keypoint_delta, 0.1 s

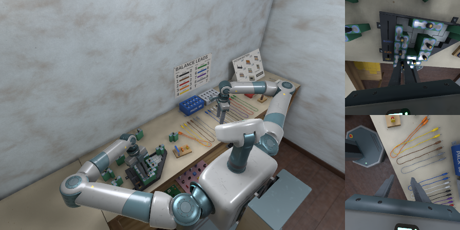R 289 905 958, 0 100 0, -12 0 99, 60. L -210 1001 607, 25 95 -19, 61 0 79, 11. Base. Camera 1093, -3 66 75, 100 5 0

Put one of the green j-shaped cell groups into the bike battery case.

R500500500500500501500500501 L500502500509499511490499487 B500500500
